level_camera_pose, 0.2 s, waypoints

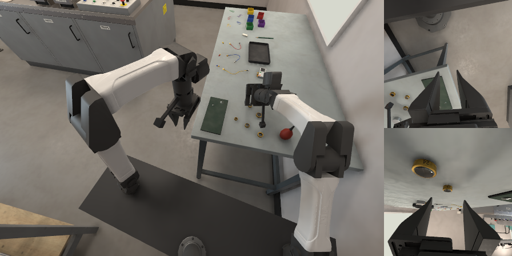R 310 605 544, -1 66 75, -100 0 -2, 63. L -43 479 319, 3 100 0, -91 3 41, 34. Camera 1493, 0 84 54, 100 0 0
R577651386499566575400500498063 L489620330503600500409503541034

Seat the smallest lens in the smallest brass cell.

R577645382500568573400500500075 L495622338507600506411504545022
